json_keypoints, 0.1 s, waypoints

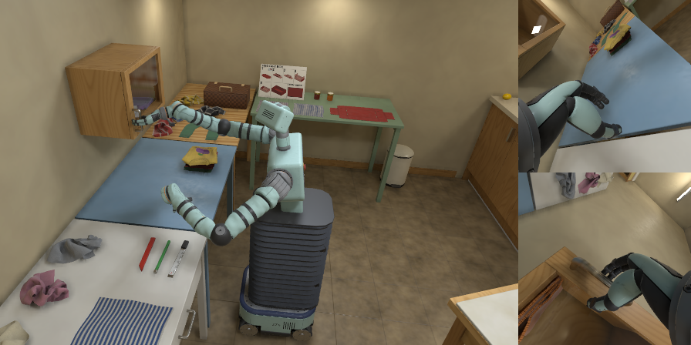R 771 -68 458, 96 -22 -17, 22 98 0, 45, tips 12 10 105, 18 69 105, 3 66 104. L 546 181 142, 5 -13 -99, -39 91 -14, 42, tips 12 -12 104, 18 -67 105, 4 -67 105. Base. Camera 82 1529 1227, 4 -84 -54, -100 -8 5
{"right": {"points": [655.0, -42.5, 477.5, 763.5, -99.9, 457.6, 777.6, -36.8, 457.7], "thumb": [12.5, 10.0, 104.7], "index": [18.2, 68.6, 105.3], "middle": [2.7, 65.7, 103.7]}, "left": {"points": [539.9, 196.7, 260.9, 533.9, 209.6, 137.7, 558.4, 152.9, 146.4], "thumb": [12.5, -11.8, 104.5], "index": [17.8, -66.6, 105.2], "middle": [3.6, -66.9, 105.1]}, "base": [0.0, 0.0, 0.000]}

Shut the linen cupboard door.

{"right": {"points": [657.6, -42.0, 477.5, 765.6, -100.8, 456.6, 780.3, -33.9, 456.4], "thumb": [13.0, 10.2, 104.9], "index": [17.2, 68.6, 105.3], "middle": [5.7, 75.8, 105.7]}, "left": {"points": [540.9, 197.2, 260.3, 534.9, 209.6, 137.0, 559.4, 152.7, 146.0], "thumb": [12.6, -11.5, 104.5], "index": [17.9, -67.3, 105.4], "middle": [3.4, -67.1, 105.0]}, "base": [-0.1, -0.3, 0.000]}
